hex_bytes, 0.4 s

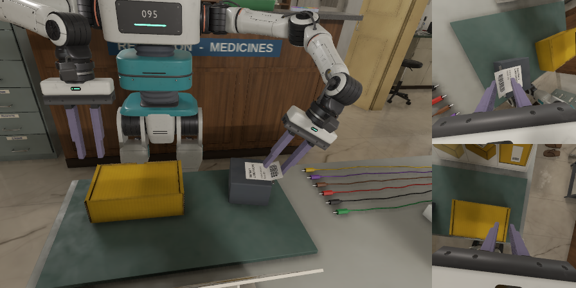R -271 347 499, 2 99 -14, -99 0 -17, 30. L 186 420 574, -45 89 2, -89 -45 5, 40. Base. Camera 1329, 3 53 85, 100 -5 0

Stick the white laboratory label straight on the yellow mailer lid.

800800800800800800C45800800800800800800FFF800800800
